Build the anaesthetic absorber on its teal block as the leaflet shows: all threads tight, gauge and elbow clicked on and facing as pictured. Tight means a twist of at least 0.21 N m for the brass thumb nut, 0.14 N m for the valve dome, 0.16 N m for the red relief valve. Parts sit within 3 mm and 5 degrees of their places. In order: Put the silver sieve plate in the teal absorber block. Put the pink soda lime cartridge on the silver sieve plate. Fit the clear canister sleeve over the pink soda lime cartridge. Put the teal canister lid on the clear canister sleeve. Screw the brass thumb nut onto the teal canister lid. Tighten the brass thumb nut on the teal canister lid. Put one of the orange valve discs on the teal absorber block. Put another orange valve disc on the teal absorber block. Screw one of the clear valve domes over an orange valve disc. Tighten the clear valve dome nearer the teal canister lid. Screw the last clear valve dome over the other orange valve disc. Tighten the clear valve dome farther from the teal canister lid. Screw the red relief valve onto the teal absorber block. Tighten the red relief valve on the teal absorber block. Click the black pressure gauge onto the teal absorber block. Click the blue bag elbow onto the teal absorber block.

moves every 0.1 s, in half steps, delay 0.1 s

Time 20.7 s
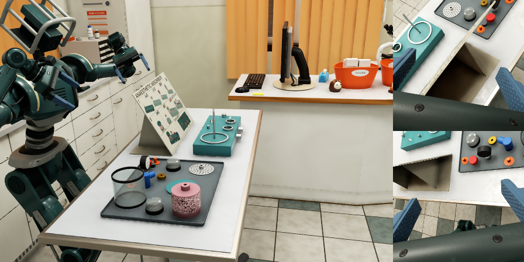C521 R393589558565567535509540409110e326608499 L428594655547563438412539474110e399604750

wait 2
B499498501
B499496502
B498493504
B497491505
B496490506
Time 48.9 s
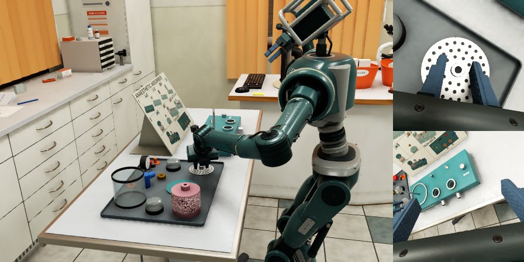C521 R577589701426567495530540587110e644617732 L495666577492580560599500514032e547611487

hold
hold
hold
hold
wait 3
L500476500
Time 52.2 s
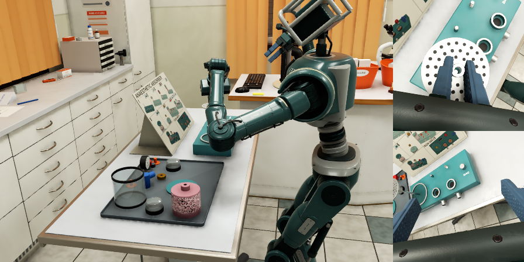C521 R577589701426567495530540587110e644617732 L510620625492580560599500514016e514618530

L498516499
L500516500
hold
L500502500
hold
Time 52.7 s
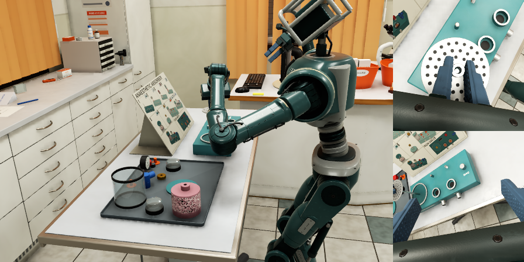C521 R577589701426567495530540587110e644617732 L510623625492580560599500514016e515620529

hold
L500520500
L500542500
L500556500
L500560500
L501562498
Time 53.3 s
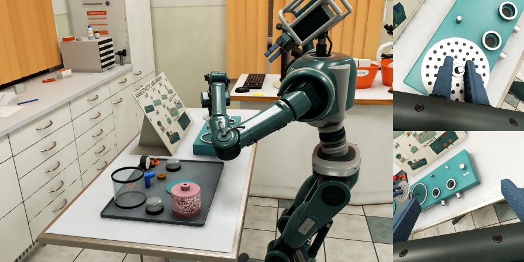C521 R577589701426567495530540587110e644617732 L510636625492580560599500514016e518625526

L501562498
L500562500
L500560500
L500552500
L500538500500498500500
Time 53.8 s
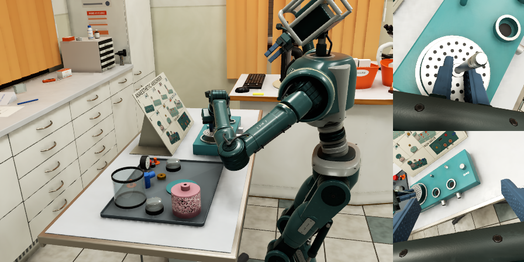C521 R577589701426567495530540587110e644617732 L510651625492580560599500514016e523632522

L501526498
L501518498
L500510500
hold
hold
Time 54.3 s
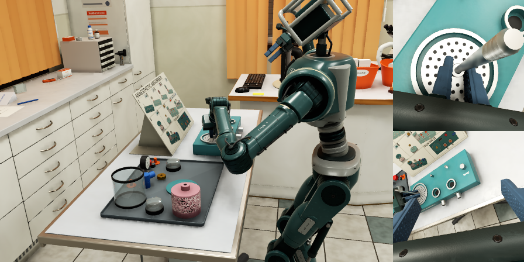C521 R577589701426567495530540587110e644617732 L510654625491579560599500514016e525633521

L500502500500500497514
hold
hold
L500504500500500500500
hold
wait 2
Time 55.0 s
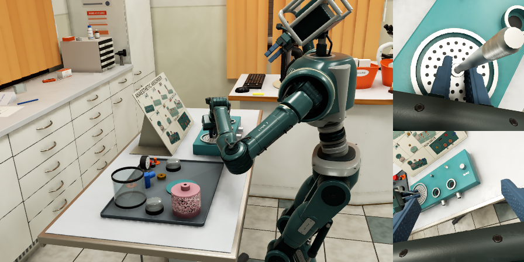C521 R577589701426567495530540587110e644617732 L510654625491579560599500514027e525633521

hold
hold
hold
Le505508504
Le514530514
L500502500e524550524
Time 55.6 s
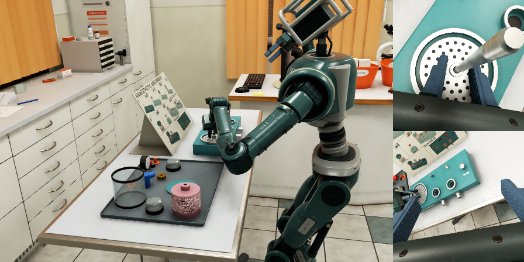C521 R577589701426567495530540587110e643617732 L510654625491579560599500514030e526636522

Le529558531
Le534556535
Le535554539
Le529546537
hold
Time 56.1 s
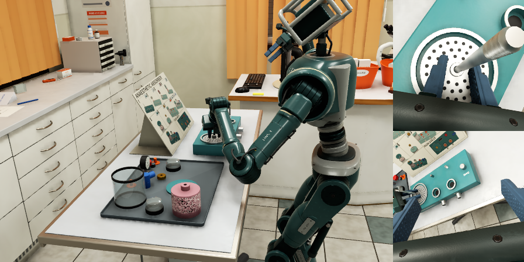C521 R577589701426567495530540587110e643618732 L510654625491579560599500514030e535650531

hold
hold
L502480491
L502454478
L501428464e478474492
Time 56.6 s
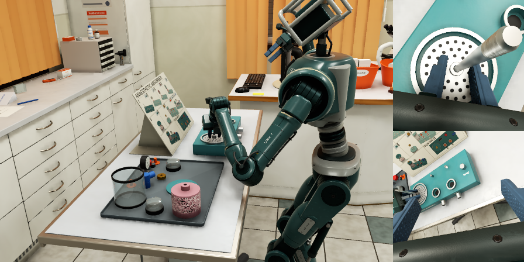C521 R577589701426567495530540587110e644617732 L510650623491579560599500515030e533649530

L498418455e475468490
L489426447498494499500e478466480
L480442442498486499540
L474460446498478499540e491466460
L473476450498470496540e494462454
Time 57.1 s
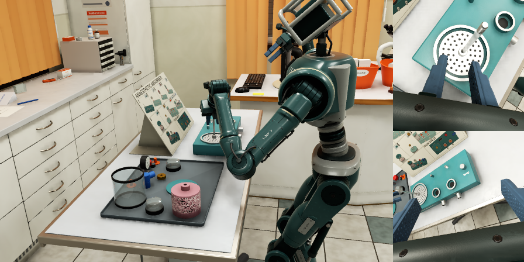C521 R577589701426567495530540587110e643618732 L506632609486580558597499524043e529640524

L472484452497464495540e500470459
L469488449497464497540
L464494445497464497540
L463500444497464497534
L461500443497464497500e514470454
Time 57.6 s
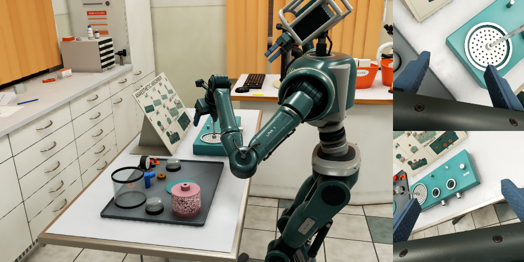C521 R577589701426567495530540587110e643618732 L498630596472582550585497553084e531634513

L463500441495466496500e513464452
L463500441497466497500e513472464
L464500443497464497500
L467500442497464497500
L467500442497464497500
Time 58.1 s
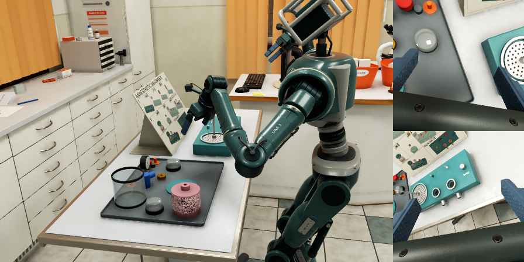C521 R577589701426567495530540587110e643617732 L487629578459584535560496580104e534627503

L470500442495464496500
L474500443494464498500
L477500443496466499500e512476476
L478500444497466497500e513466472
L483500445497464497500e510470478
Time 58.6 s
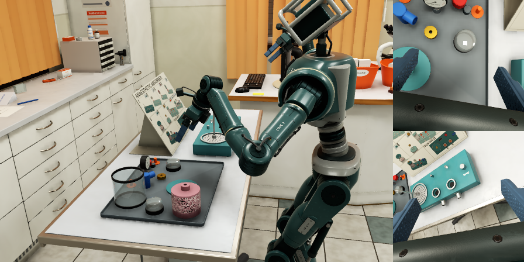C521 R577589701426567495530540587110e644617732 L480630564453586519533498594104e537621497

L484500443497466497500
L483500432497474500500
L483500419499482502500
L490498423499490504500e557462451
L498496436501496506500
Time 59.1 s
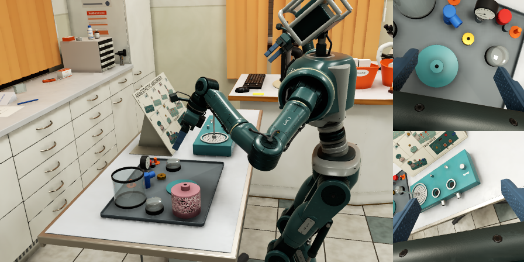C521 R577589701426567495530540587110e643617732 L476630546450587505509499600104e547613488

L500498443501498506500
L503500436499498504500
L511498414499496507500
L521498398499494507500
L524502394499494507500
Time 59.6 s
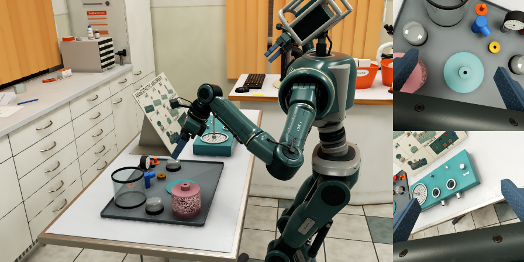C521 R577589701426567495530540587110e643618732 L477629526445583505506499600104e559628488

L523516405499496507500
L519546425499496507500
L513562449
L505558475
L501540493
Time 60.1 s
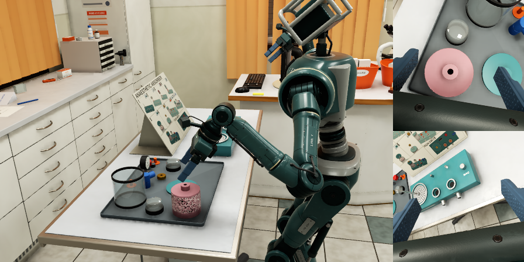C521 R577589701426567495530540587110e643617732 L482640505440580503503499600104e573642493

L502520501
hold
hold
hold
L496514502
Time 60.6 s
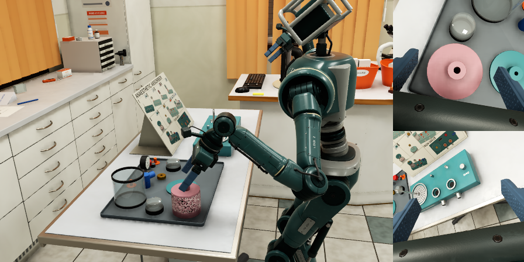C521 R577589701426567495530540587110e643617732 L482642505440580502503499600104e574643493

L495532503
L496540502
L499542502
L502544501
L501542498
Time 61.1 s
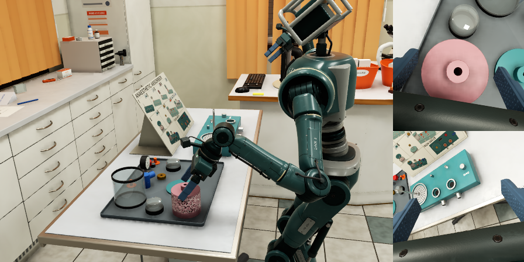C521 R577589701426567495530540587110e643617732 L481654506440580502503499600104e578647496

L500538500
L500532500
L500518500
L500506500
hold
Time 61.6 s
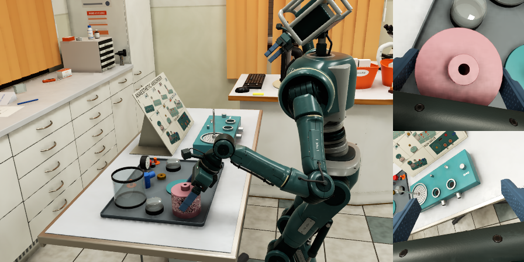C521 R577589701426567495530540587110e643617732 L481659506440580502503499600104e581649498

hold
L503500500500500500493
L503500500500500500460
L503498500500500500460
L500498500500500500460
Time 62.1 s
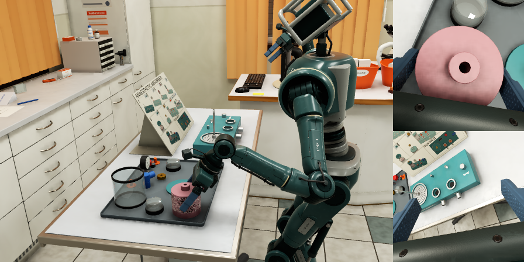C521 R577589701426567495530540587110e643617732 L481659505440580502503499600104e582649498

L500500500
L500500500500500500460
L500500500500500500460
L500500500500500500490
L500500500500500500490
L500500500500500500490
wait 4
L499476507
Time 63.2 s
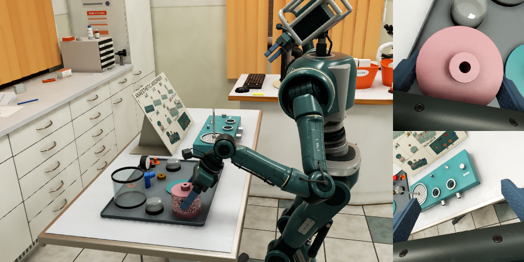C521 R577589701426567495530540587110e643617732 L481659505440580502503499600090e582649498

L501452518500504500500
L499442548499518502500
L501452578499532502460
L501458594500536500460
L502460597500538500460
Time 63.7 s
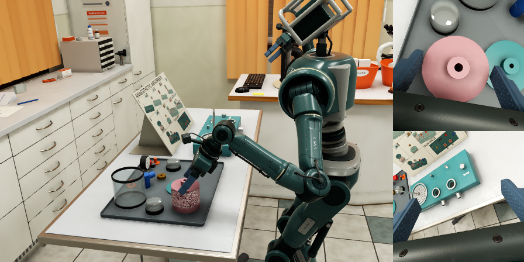C521 R577589701426567495530539587110e643617732 L482648518441580512519500598090e574644494

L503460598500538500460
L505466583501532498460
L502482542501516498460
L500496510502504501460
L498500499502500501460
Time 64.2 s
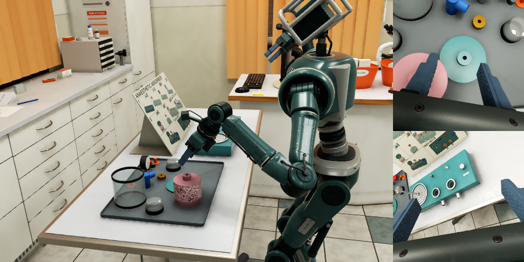C521 R577589701426567495530540587110e643617732 L483640537446580526543500590041e566639492

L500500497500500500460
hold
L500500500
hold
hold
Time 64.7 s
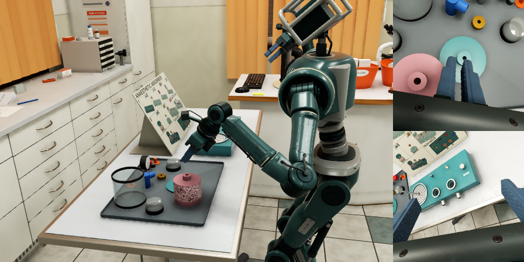C521 R577589701426567495530540587110e643617732 L483640537446580526543500590000e566639492

L500498484500498500540
L499496466500496500540
L499496450500494500540
L498496445500492500540
L499498453500492500540
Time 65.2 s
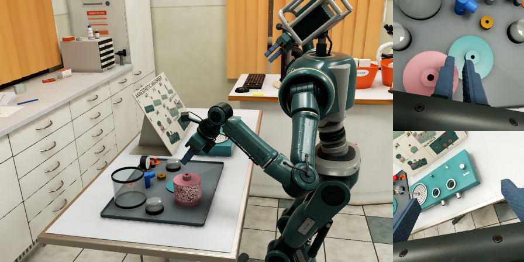C521 R577589701426567495530540587110e643618732 L482639529445580524540500592022e569640492

L499498466500496500540
L499498482500498500540
L499500494500498500540
L500500500500500500540
L500500500500500500540
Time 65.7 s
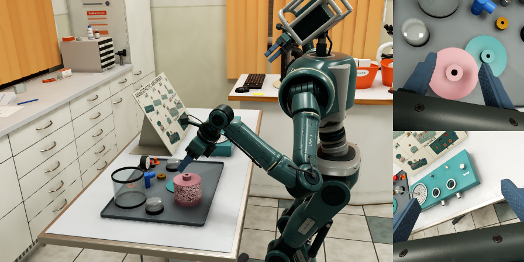C521 R577589701426567495530540587110e643618732 L482638523444580522537500593071e570640492

L500500500500500500532
L500514500
L500536500
L500548500
L500550500
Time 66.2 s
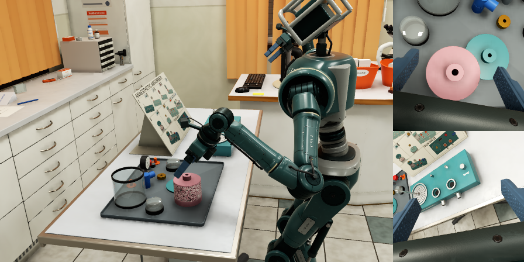C521 R577589701426567495530540587110e643618732 L482644523444580523537500593103e573643494

L501548498
L500548500498500499500
L500546500
L500542500
L502530501
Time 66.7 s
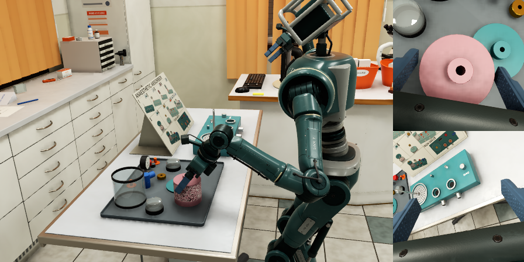C521 R577589701426567495530540587110e643617732 L482658523444580522537500593103e579647496

L500512500
hold
L500500500
L500500500500500500494
L501500498
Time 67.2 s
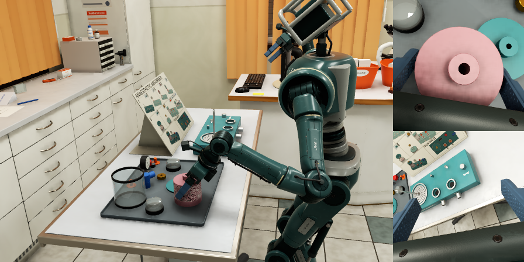C521 R577589701426567495530540587110e643617732 L482659523444580522537500593101e579648497

L501500498500500500460
L501500498500500500460
L500500500500500500460
L500500500500500500490
L500500500500500500490
L500500500500500500490
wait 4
L502474501
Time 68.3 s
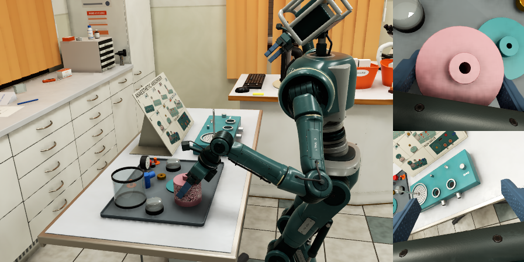C521 R577589701426567495530540587110e643617732 L482659522445580522537500593089e579648497

L501448506
L501424524500506503500
L505418548502516501500
L509428572500526500500
L512446590500532500500
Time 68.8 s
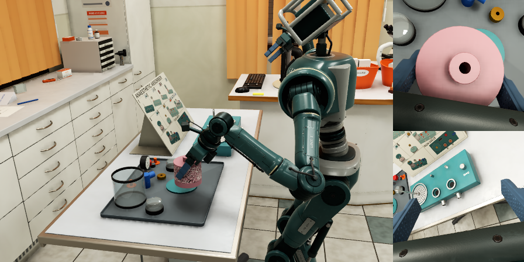C521 R577589701426567495530539587110e643617732 L484641535448580530550500587089e570641492

L515454599500534500500
L514454604502534501500e441462493
L514456604502534501500
L518458602502536501500
L519458598502534501500
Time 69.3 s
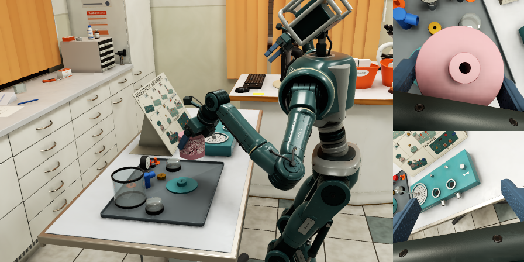C521 R577589701426567495530539587110e643617732 L489630562460580544575500566089e554628490

L520458593502532501500e437444508
L521460589503530500500e432476530
L524462589503530500500e426506553
L527462591503532500500e422516571
L529458595502532501500e421514585
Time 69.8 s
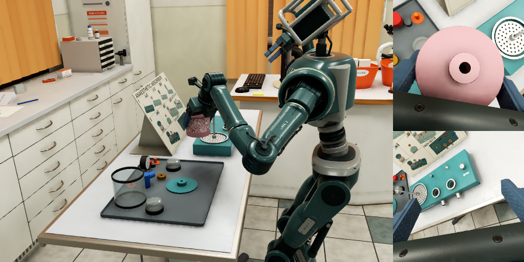C521 R577589701426567495530539587110e644617732 L495621584474580553589500545089e534622500

L532458598502532501500
L534458597502532501500
L537458597500534500500
L539458595501534498500e444474591
L537462591503532500500e456472583
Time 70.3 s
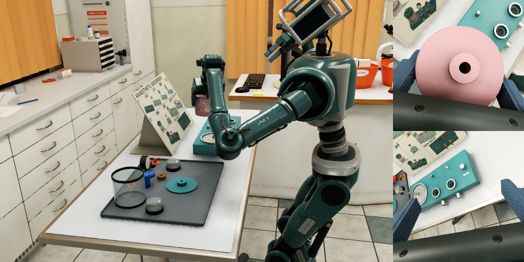C521 R577589701426567495530539587110e643617732 L505609613493581559599500512089e516620526

L535468587502532501500e465464569
L527488568502524501500e479474545
L514516537503510500500
L504526511
L500514500500500500500
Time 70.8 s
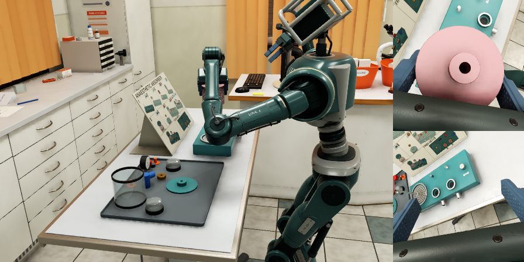C521 R577589701426567495530539587110e643617732 L510610626501580560600500498089e512617537

hold
hold
hold
L500506497
L501514498
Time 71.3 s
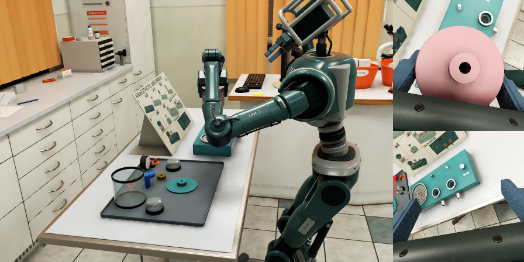C521 R577589701426567495530540587110e643617732 L510612625501580559600500498089e512617537

L501520498
L500522500
L500520500
L500516500
L501514498
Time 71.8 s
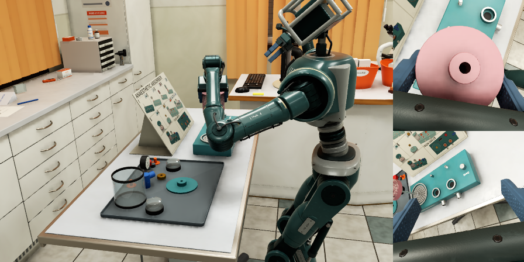C521 R577589701426567495530540587110e643618732 L510617626501580559600500498089e513620535

L501514498
L500512500
L500512500
hold
hold
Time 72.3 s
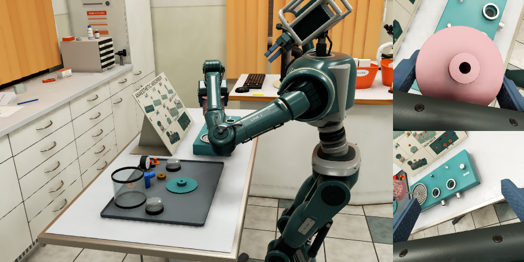C521 R577589701426567495530540587110e643618732 L510621626501580559600500498089e514622533

hold
L500522497
L498548499
L500566500
L501572498
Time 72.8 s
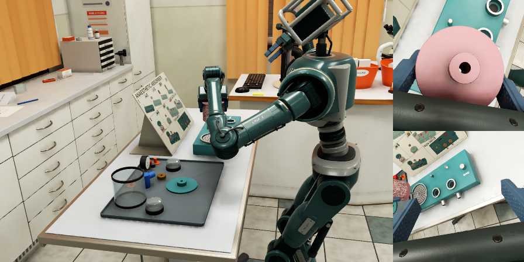C521 R577589701426567495530540587110e643618732 L510630626501580560600500498089e517627530

L501562498
L501546498
L500524497
hold
L500496500
